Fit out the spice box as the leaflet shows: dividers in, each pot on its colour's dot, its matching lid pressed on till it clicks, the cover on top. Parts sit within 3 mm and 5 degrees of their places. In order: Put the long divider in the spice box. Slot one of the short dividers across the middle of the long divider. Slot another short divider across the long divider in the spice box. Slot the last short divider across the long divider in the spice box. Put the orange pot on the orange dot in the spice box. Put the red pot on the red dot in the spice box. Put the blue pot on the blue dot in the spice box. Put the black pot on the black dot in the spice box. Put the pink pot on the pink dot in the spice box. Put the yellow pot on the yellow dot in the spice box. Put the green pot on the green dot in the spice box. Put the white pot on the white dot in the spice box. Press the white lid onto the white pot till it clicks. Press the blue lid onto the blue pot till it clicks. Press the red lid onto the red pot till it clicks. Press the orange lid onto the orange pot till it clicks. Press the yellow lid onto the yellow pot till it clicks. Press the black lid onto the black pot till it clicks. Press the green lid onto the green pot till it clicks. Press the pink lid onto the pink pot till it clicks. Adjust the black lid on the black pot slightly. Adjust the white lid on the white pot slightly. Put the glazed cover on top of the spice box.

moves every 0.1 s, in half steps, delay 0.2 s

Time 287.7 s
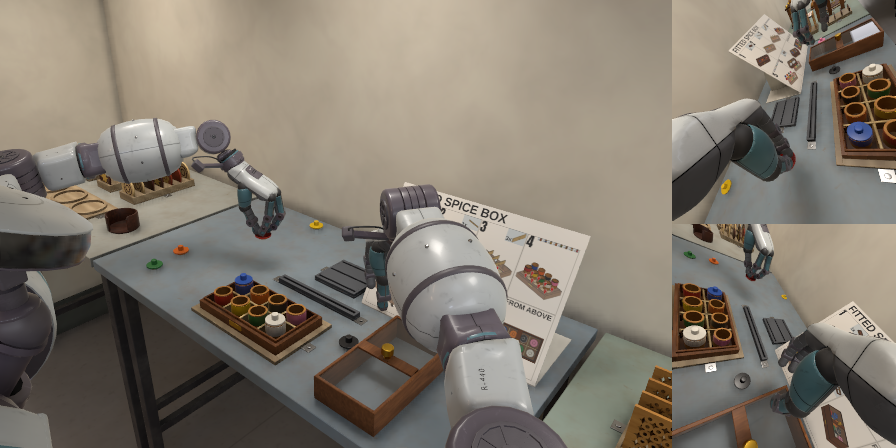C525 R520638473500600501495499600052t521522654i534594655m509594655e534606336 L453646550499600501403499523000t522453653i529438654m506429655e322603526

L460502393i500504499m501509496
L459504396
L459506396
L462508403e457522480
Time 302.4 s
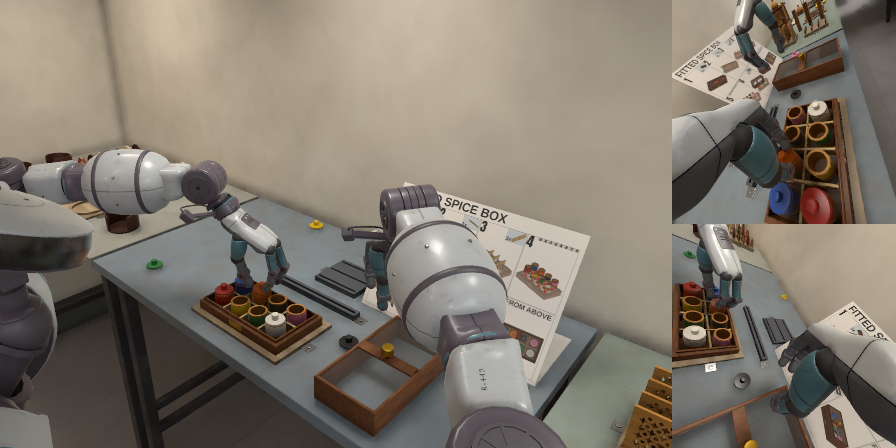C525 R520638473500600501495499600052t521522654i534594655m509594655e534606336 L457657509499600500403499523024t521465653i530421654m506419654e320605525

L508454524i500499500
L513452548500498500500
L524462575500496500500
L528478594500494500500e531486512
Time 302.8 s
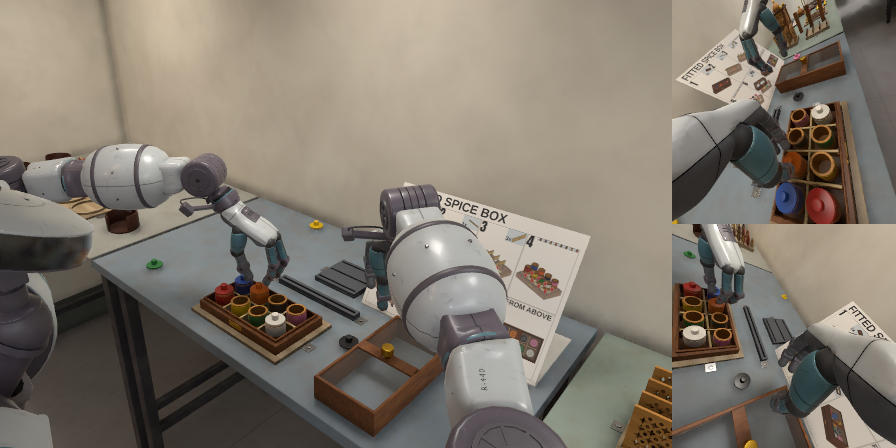C525 R520638473500600501495499600052t521522654i534594655m509594655e534606336 L458650512499600500403499523024t521465653i530420654m506419654e321603526

L532490606500494500500e537488512
L532494609500492500500e540490513
L532496606500492500500e540482510
L531500604502492499500e543482510
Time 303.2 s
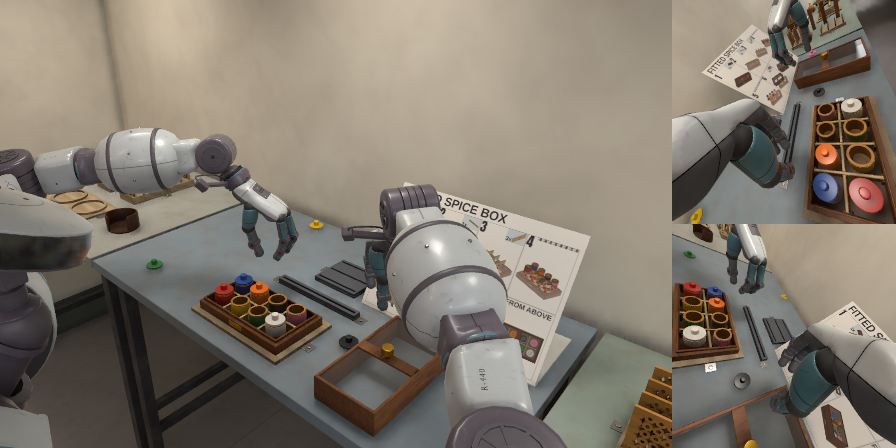C525 R520638473500600501495499600052t521522654i534594655m509594655e534606336 L464646531499600500402499519024t521465653i530420654m506419654e328600528

L532500606502492499500e548484511
L532500609503492500500e550488510
L532500609503492500500
L532502606503490500500
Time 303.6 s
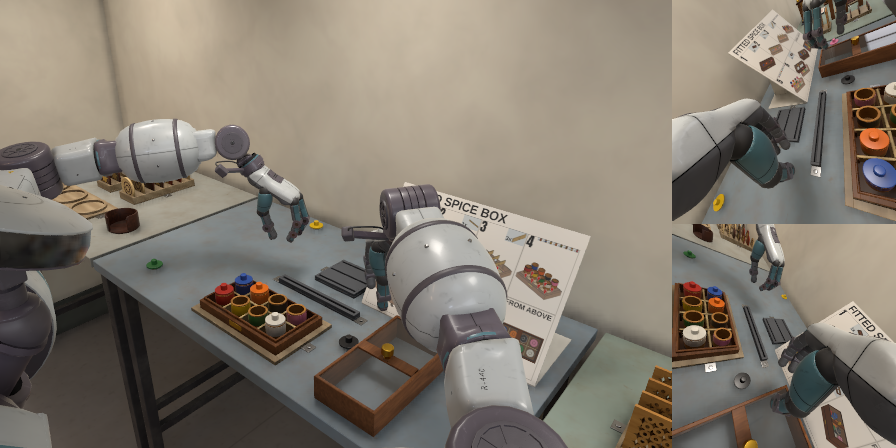C525 R520638473500600501495499600052t521522654i534594655m509594655e534606336 L470646553499600499401499514024t521465653i530420654m506419654e339597530

L532502606502490499500
L532500606502492499500
L530502607503492500500
L532502606503492500500
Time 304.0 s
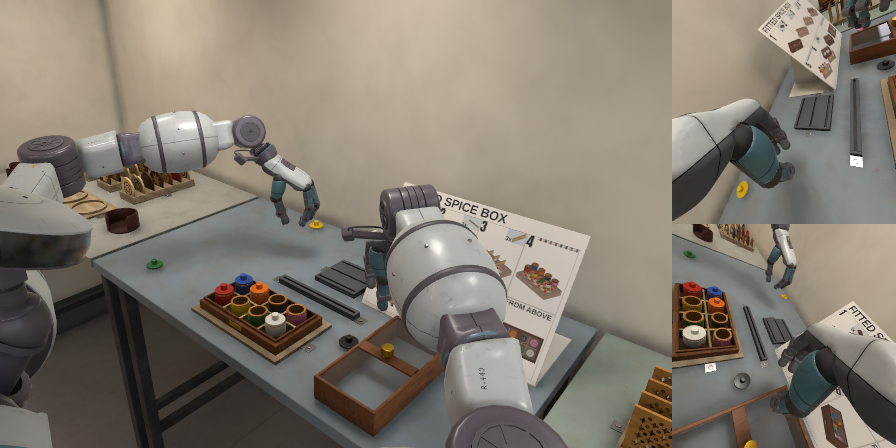C525 R520638473500600501495499600052t521522654i534594655m509594655e534606336 L477646575499600499400499508024t521465653i530420654m506419654e352594532

L532508606503490500500
L532512606503490500500
L529522598503492500500
L527532590503494500500
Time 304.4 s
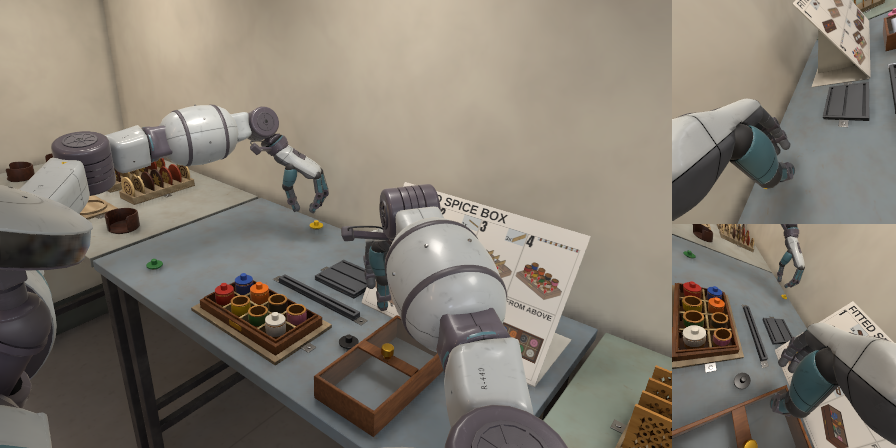C525 R520638473500600500495500600052t521522654i534594655m509594655e534606336 L483647596499600499400499502024t521465653i530420654m506419654e372594532

L522546573503494500500
L519558558
L512562539
L507554520503498500500
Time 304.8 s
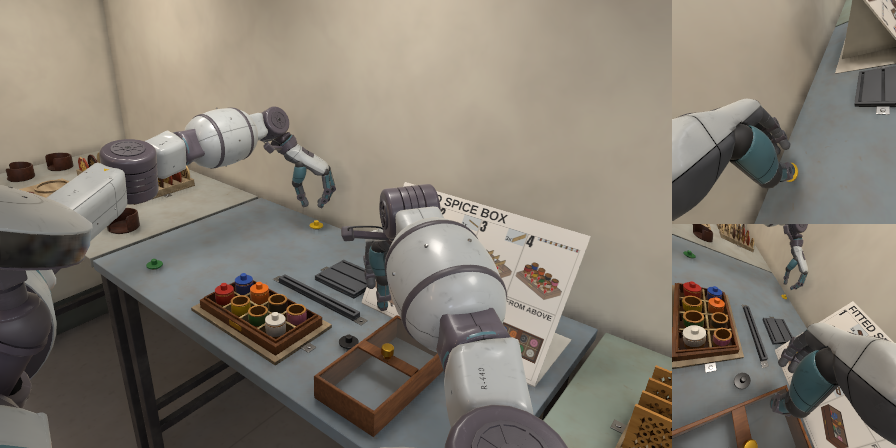C525 R520638473500600500495500600052t521522654i534594655m509594655e534606336 L488654613499600498400499498024t521465653i530420654m506419654e397601528

L502534509
L498514504
hold
hold
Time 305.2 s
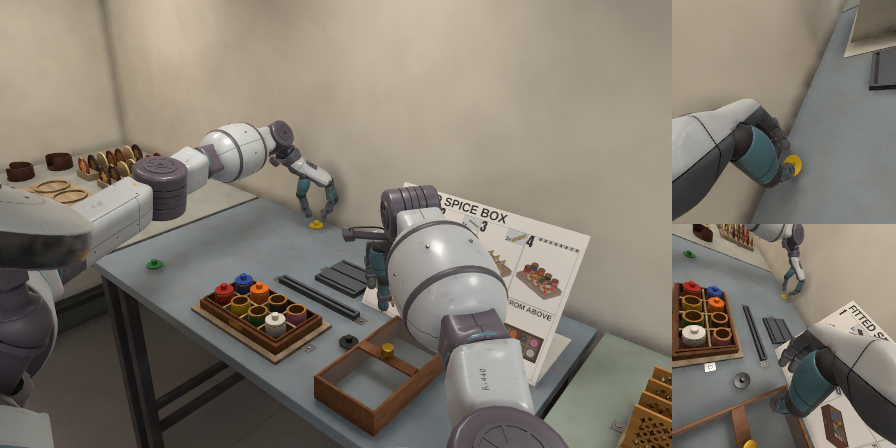C525 R520638473500600500495500600052t521522654i534594655m509594655e534606336 L489663617499600499400499497024t521465653i530420654m506419654e405606526

hold
L500500500
L500502500i500501500m500501500
L499512498t500496500i500504500m500504500
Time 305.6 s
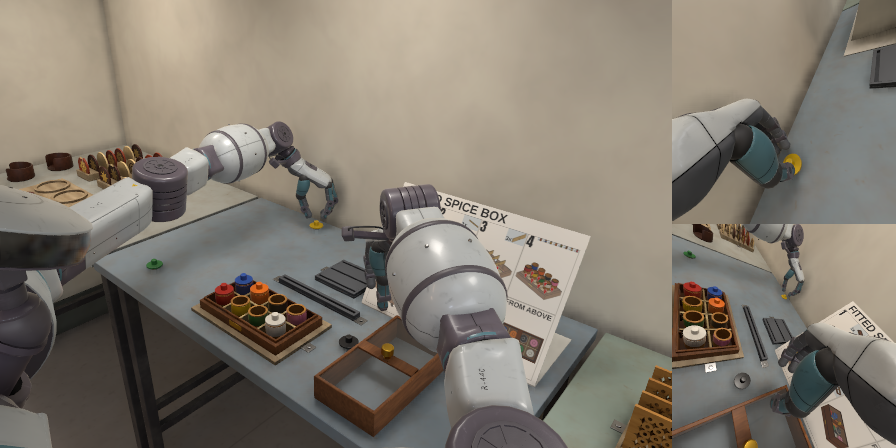C525 R520638473500600501495499600052t521522654i534594655m509594655e534606336 L489663617499600500400499497024t521465653i530420654m506419654e405606526

L499526498
L500530500i500504500m500504500
L503526500t500497500i500504500m500504500
L502516499t500497500i500504500m500504500
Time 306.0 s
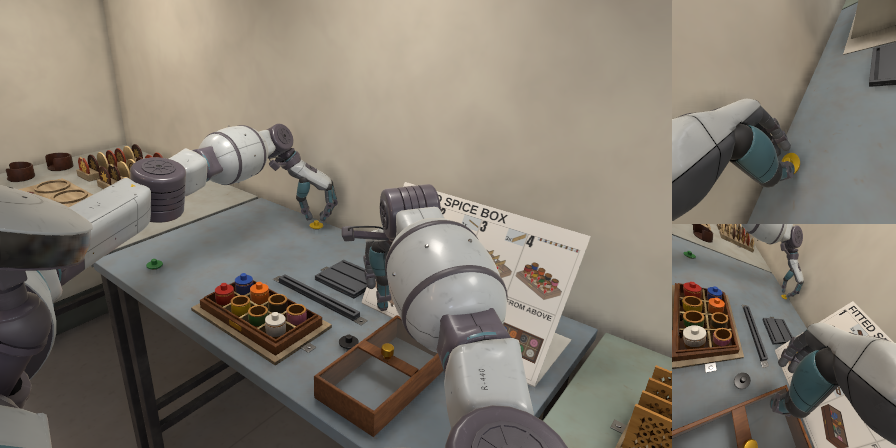C525 R520638473500600501495499600052t521522654i534594655m509594655e534606336 L489667617499600500400499497018t522461653i530423654m506423654e403608526

Lt500497500i500505500m500504500
Lt500497500i500505500m500504500
Lt500497500i500505500m500504500
Lt500496500i500505500m500505500
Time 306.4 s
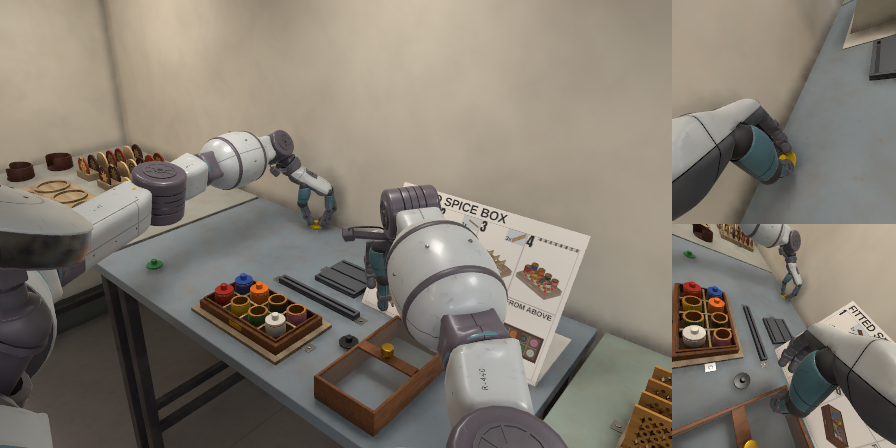C525 R520638473500600501495499600052t521522654i534594655m509594655e534606336 L489669617499600500400499497010t522458653i530428655m506428654e403608527

Lt499501500i500505500m500499500
Lt500496499i500502499m500501499
Lt500491497i500504497m500502498
L500498500t501490497m500504498
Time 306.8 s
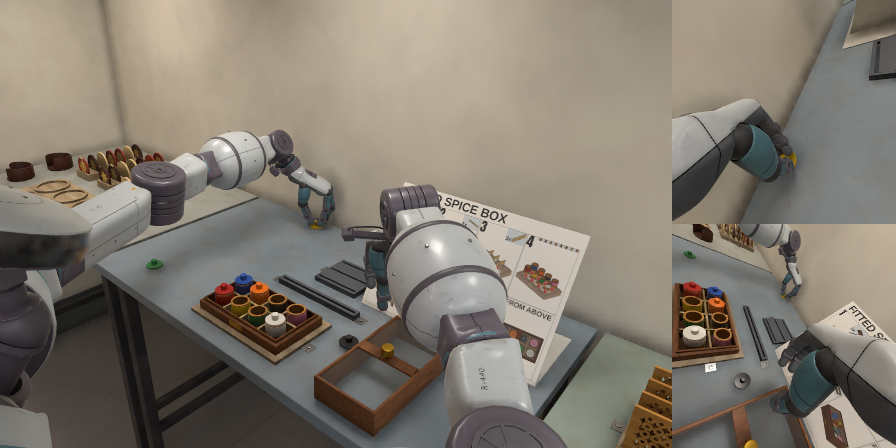C525 R520638473500600501495499600052t521522654i534594655m509594655e534606336 L489669617499600500400499497006t522458653i530434655m506429655e403608527

L500482500
L500462497i499502500m500505499
L496436485m500505498
L490420473501500502500t500493498
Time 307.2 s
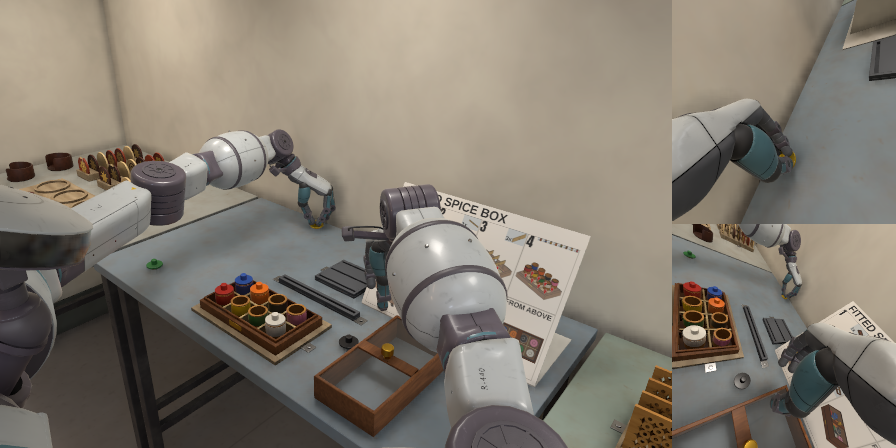C525 R520638473500600500495500600052t521522654i534594655m509594655e534606336 L489667617499600500400499497002t522455652i530435653m506429654e402607527

L480422453t500492498i500503499
L476436438t500491498i500504499m501505498
L471454422t500489497i500505498m501506498
L468466407m501506497
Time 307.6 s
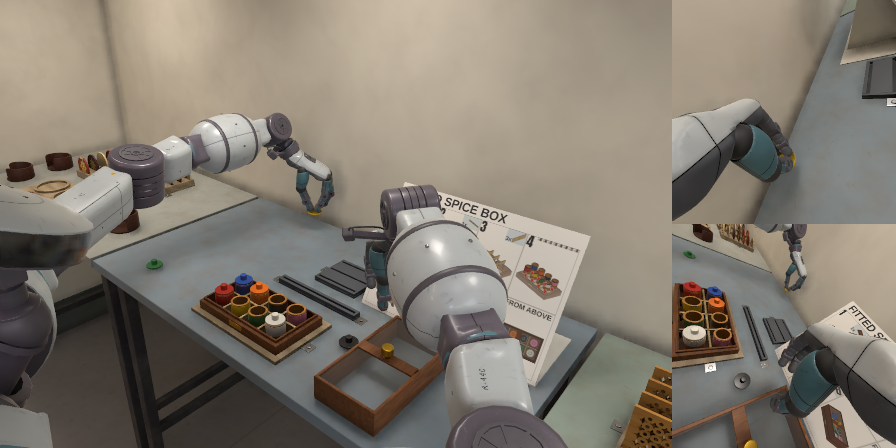C525 R520638473500600501495499600052t521522654i534594655m509594655e534606336 L487653610498600501400498497002t522454652i530435654m505430654e382596531

L462478393t500488496i500506498m500508497e370492503
L459488386i500505498e379506498
L459494386
L461500384
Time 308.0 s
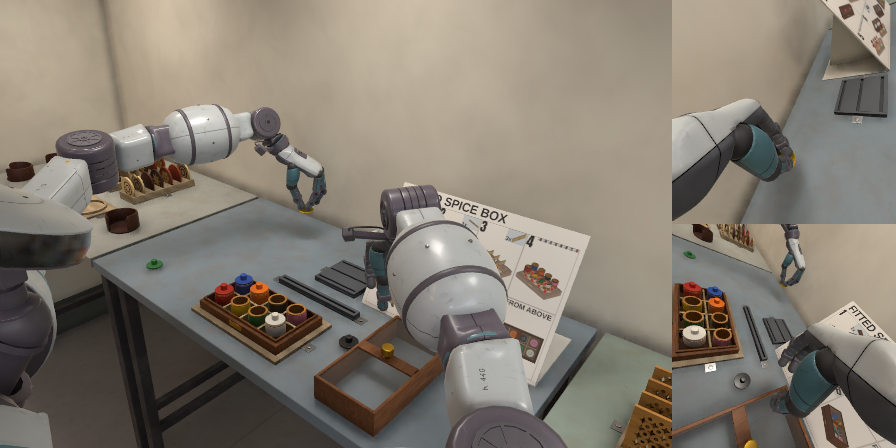C525 R520638473500600501495499600052t521522654i534594655m509594655e534606336 L480646590499600501400499497000t522454653i530437653m505430655e357593532

L462500386
L459502386
L459500386i499502499m501508496
L459502386
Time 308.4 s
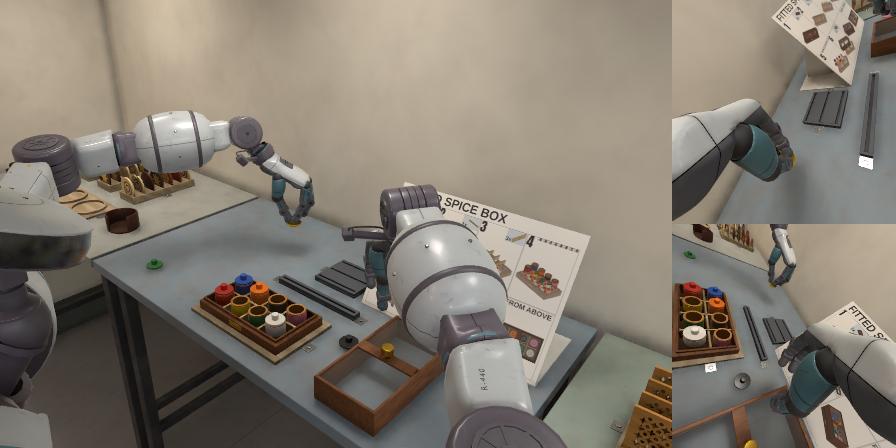C525 R520638473500600501495499600052t521522654i534594655m509594655e534606336 L472645567499600501400499497000t522453652i530438653m505430655e338595530

L460500387
L460500387
L460500387
L460502387
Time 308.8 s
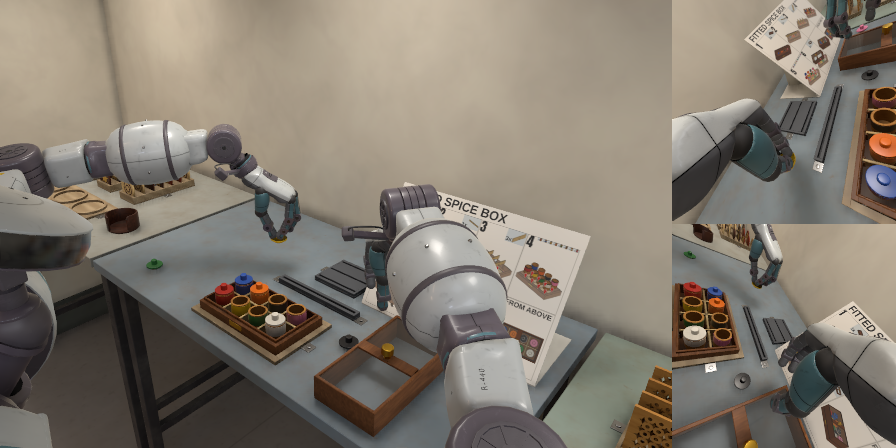C525 R520638473500600501495499600052t521522654i534594655m509594655e534606336 L464645544499600501400499497000t522453652i529437653m505430655e325600527

L460504387
L460504387
L462506389t499488496m501509496
L465508396
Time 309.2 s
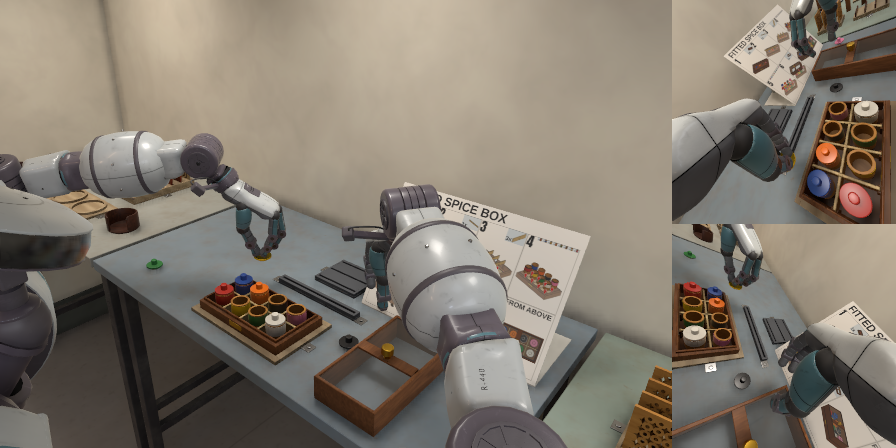C525 R520638473500600501495499600052t521522654i534594655m509594655e534606336 L456645521499600501400499497000t522453652i529437653m505430655e316605524

L471514414
L478518441
L488518467
L495510486
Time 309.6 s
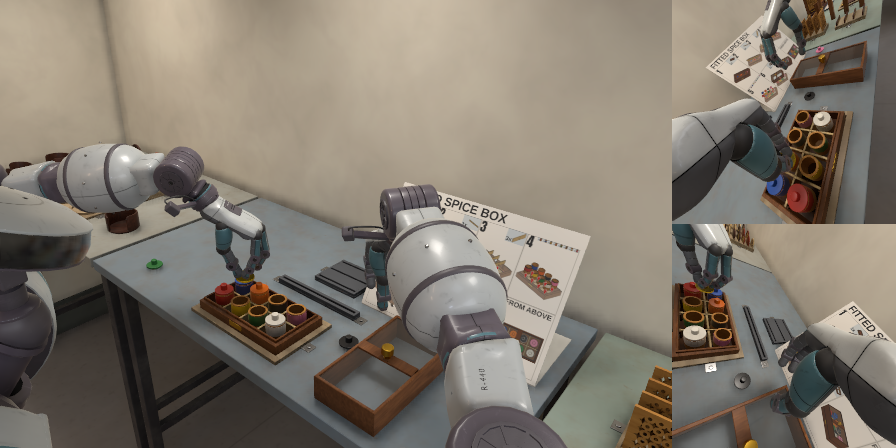C525 R520638473500600501495499600052t521522654i534594655m509594655e534606336 L449647501499600501400499497000t522453652i529437653m505430655e311609522

L499504496t498493498i500499501m501508496
hold
hold
L500512500t498493498m501507497
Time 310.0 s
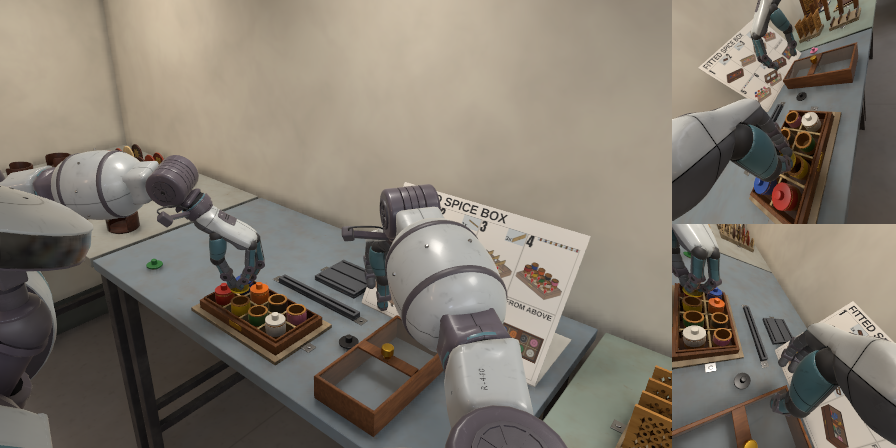C525 R520638473500600501495499600052t521522654i534594655m509594655e534606336 L447649498499600500400499497000t522454653i529437653m505430655e311609521

L499524498t497494498m501506497
L496528498t497495498i500499500
L497524500m501505498
L500518500
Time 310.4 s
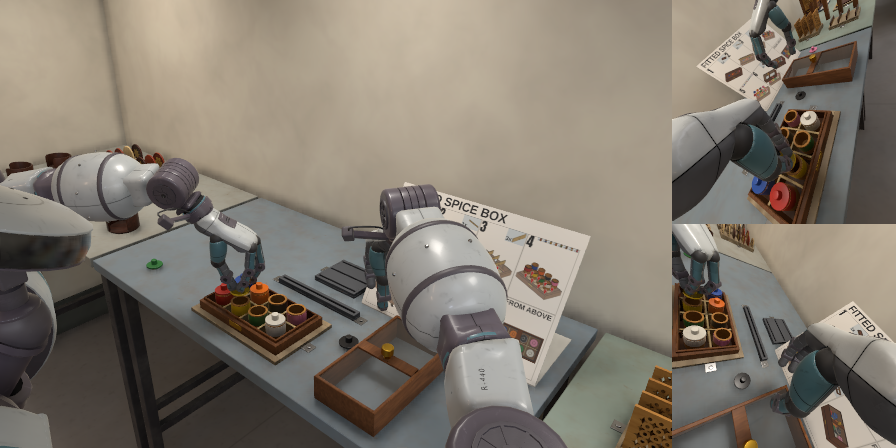C525 R520638473500600501495499600052t521522654i534594655m509594655e534606336 L447652498499600500400499497000t521454653i529437654m505430655e310610521

L501514502t498495499i500498501
L500512500
L500510500
L500510500
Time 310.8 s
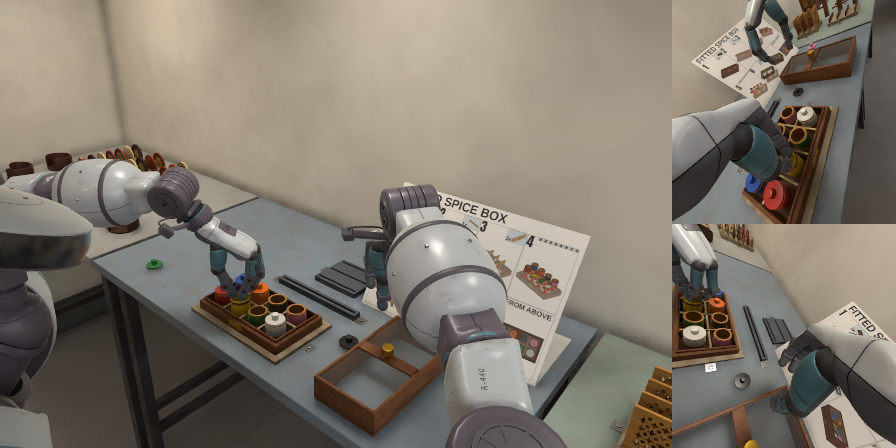C525 R520638473500600501495499600052t521522654i534594655m509594655e534606336 L447656498499600500400499497001t521454653i529436654m505429655e310611521

L500514500
L498518501t499494498i500501500
L498522501
hold
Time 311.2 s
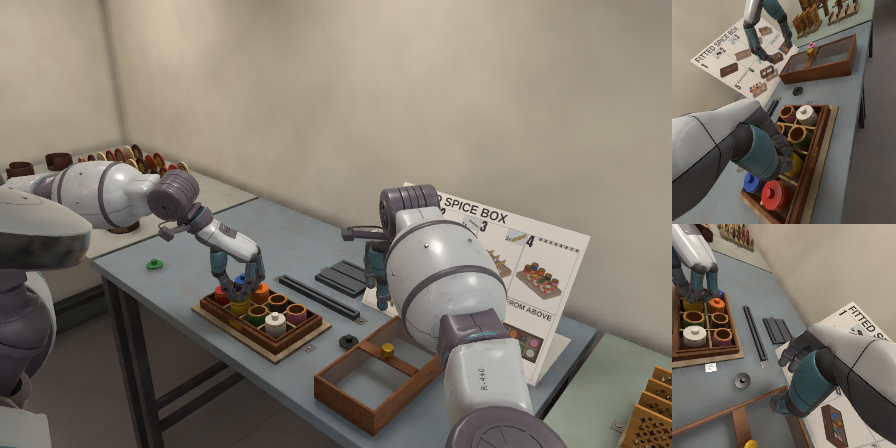C525 R520638473500600501495499600052t521522654i534594655m509594655e534606336 L447657498499600500400499497002t521455653i529435654m505430655e310611521

Lt501494498i500502499m501504499
L500522503
hold
L498520501t501495499m500503499
L498512501t500498500i500501500m500501500
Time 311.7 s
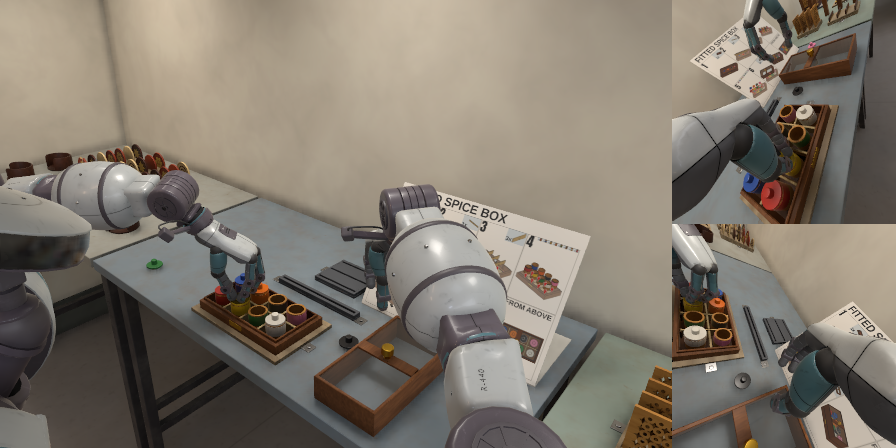C525 R520638473500600501495499600052t521522654i534594655m509594655e534606336 L447657498499600501400499497002t521455653i530436654m506430654e310611521

L498504501t500501500i500499500m500499500
L500500500
L500500500i500498500m500499500
Lt499501500i500498500m500499500
Lt499503500i500496500m500497500
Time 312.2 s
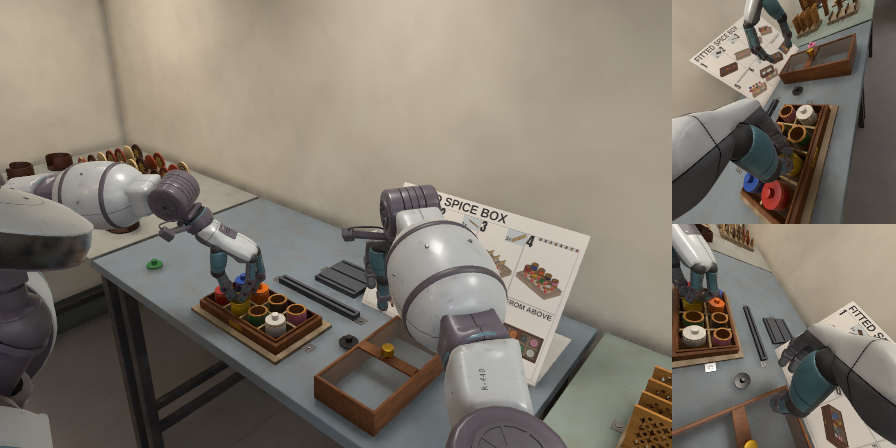C525 R520638473500600500495500600052t521522654i534594655m509594655e534606336 L447657498499600500400499497004t522457653i530435654m505429654e310611521

Lt500508500i500489500m500492500
Lt500509500i500483500m500489500
Lt500506500i500488501m500492500
Lt500501500
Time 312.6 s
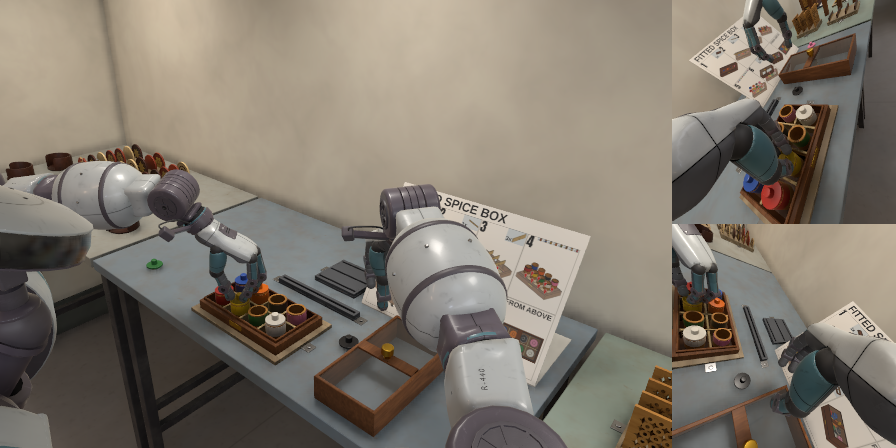C525 R520638473500600501495499600052t521522654i534594655m509594655e534606336 L447657498499600500400499497019t521463653i530425654m505422654e310611521

Li500500501
hold
R500498500 L500498500i500501500m500501500
R500488500 L500484500m500502500
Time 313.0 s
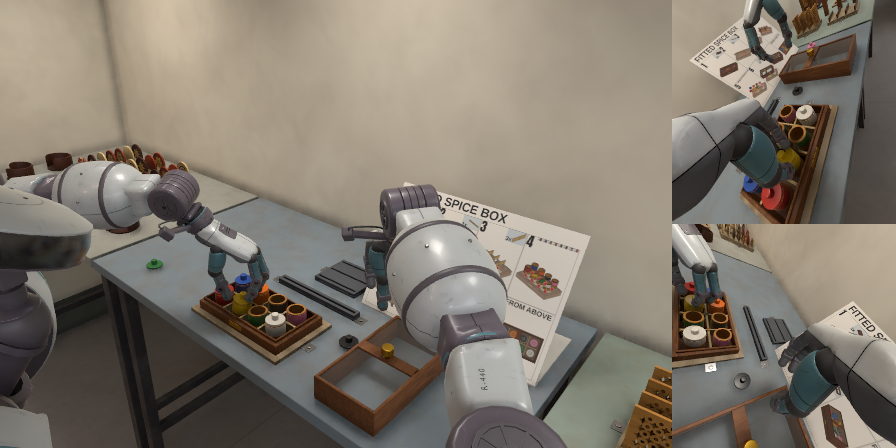C525 R520638473500600501495499600052t521522654i534594655m509594655e534606336 L447657498499600500400499497025t521464653i530419655m505418654e310611521

R500474500 L504466499
R503452498 L532456489500496500500
R510438493 L562458476500492500500
R527432482e497462492 L592470463500484500500e605432536
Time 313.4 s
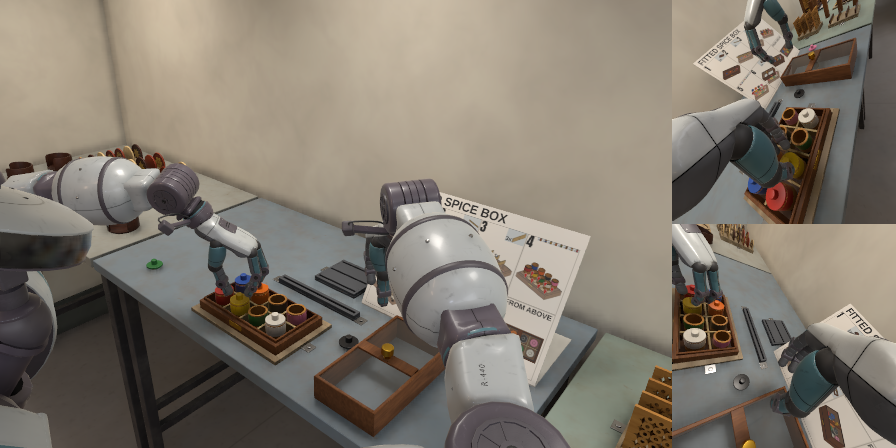C525 R520633473500600501495499600052t521522654i534594655m509594655e534604336 L449651497499600500400499496024t521464653i530420655m505420654e313608522

R541438472 L606484458500476500500e628430537
R552456463 L618494454499470498500
R553486460 L621496452502468499500
R548502467 L615502456502470499500
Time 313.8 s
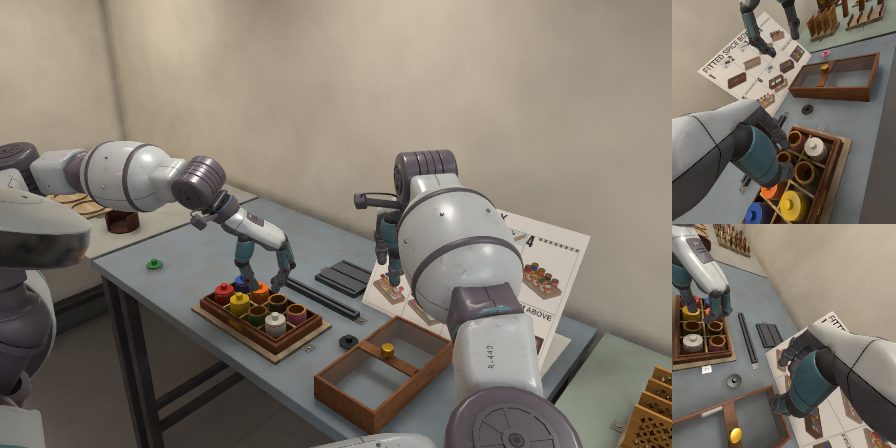C525 R527621468500600501495499600052t521522654i534594655m509594655e534598333 L469647490498600499402498481024t521464653i530420655m505420654e337593529

R533500478 L613504458502470499500e651442502
R514500489 L609516458500470497500e650458493
R505500496 L604530459500470497500e646468485
L588550467502474499500e631488482
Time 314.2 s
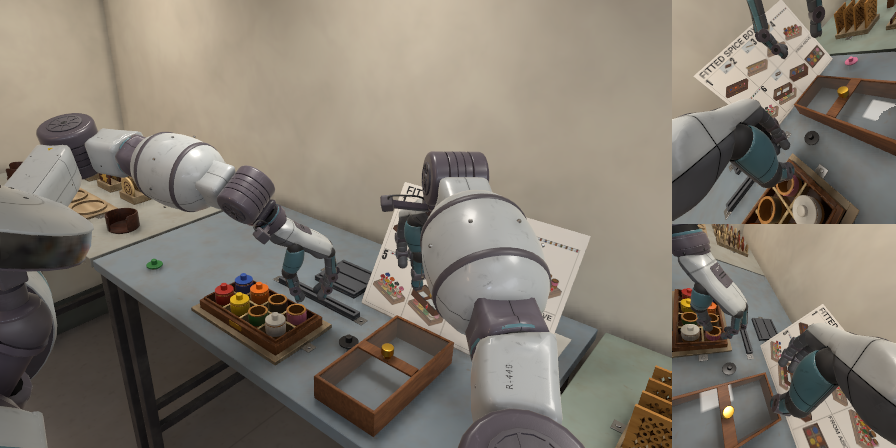C525 R534621463500600501495499600052t521522654i534594655m509594655e534600329 L492648481498600499408498461024t521464653i530420655m505420654e368581530

L569562476502480499500
L539562488502488499500
L515550496
L501526502
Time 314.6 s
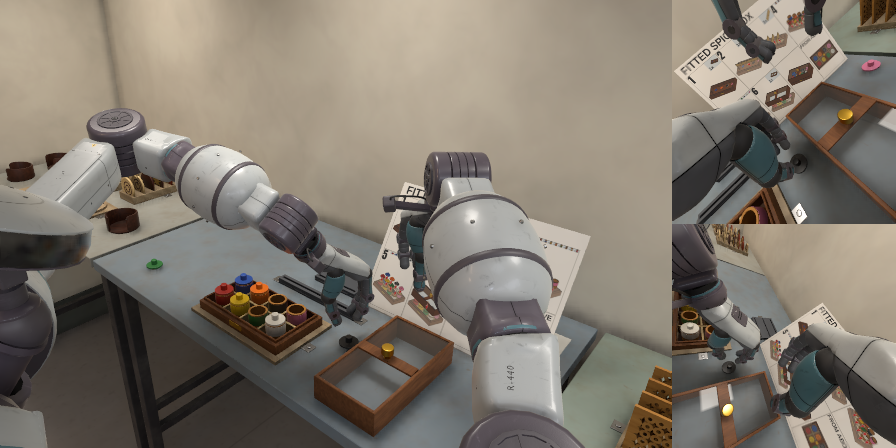C525 R534621463500600500495500600052t521522654i534594655m509594655e534600329 L506660475498600499414498448024t521464653i530420655m505420654e390581527

L498510501
hold
hold
L501514502t500499500i500502500m500501500
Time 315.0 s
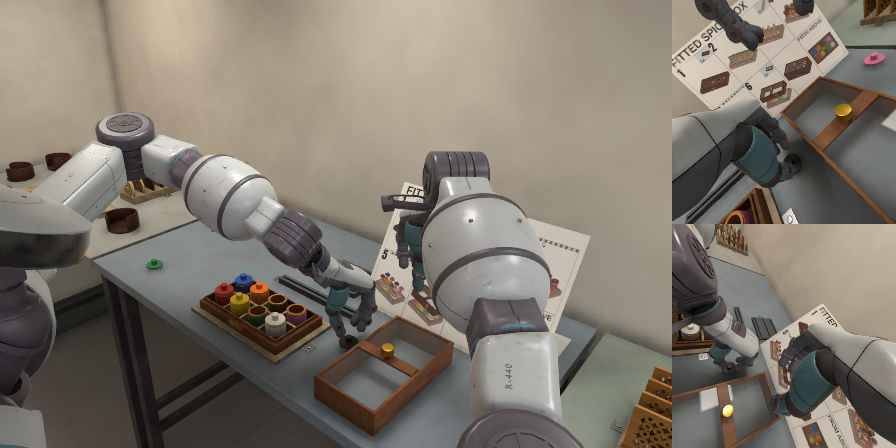C525 R534621463500600501495499600052t521522654i534594655m509594655e534600329 L507663475499600500415499448024t521464653i530420655m505420654e391582527

L500526503t500496500i500505500m500504500
L500532503i500505500
L500526500t500496500i500506500m500504500
L500516500t500496500i500506500m500504500
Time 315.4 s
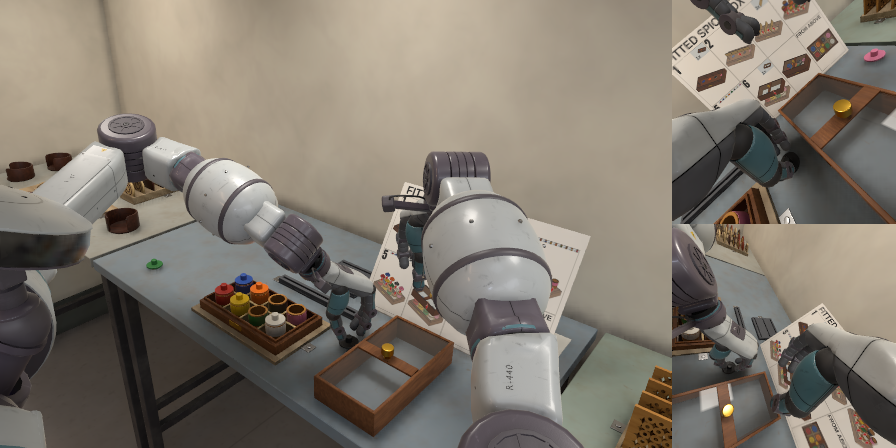C525 R534621463500600501495499600052t521522654i534594655m509594655e534600329 L507667475499600500415499448018t521461653i530424655m505423654e392583527

Li500506500m500504500
Lt500501500i500506499m500505500
L500502500i500506500m500505500
Li500505500m500505500
